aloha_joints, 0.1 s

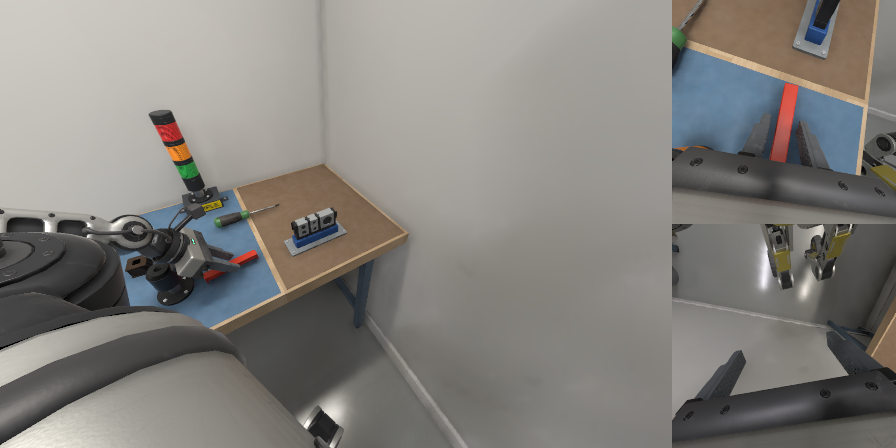R joints -10 138 53 131 -33 80 -115, 236 -155 327, 0 0 -100, 0 100 0, 110. L joints 69 124 -113 122 -66 17 -49, 244 460 31, 57 -18 -80, -31 -95 -1, 36. Torso joints 387. Base. Head 35 42. Camera 108 48 467, 61 43 -67, 57 -82 0
[1.198, 2.158, -1.966, 2.130, -1.158, 0.297, -0.859, 0.33, -0.175, 2.413, 0.929, 2.295, -0.571, 1.399, -2.016, 1.00, 0.387, 0.000, 0.000, 0.000, 0.611, 0.732]

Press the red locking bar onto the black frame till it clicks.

[1.197, 2.159, -1.964, 2.130, -1.159, 0.297, -0.859, 0.33, -0.176, 2.413, 0.929, 2.295, -0.571, 1.399, -2.016, 1.00, 0.387, 0.000, 0.000, 0.000, 0.611, 0.732]
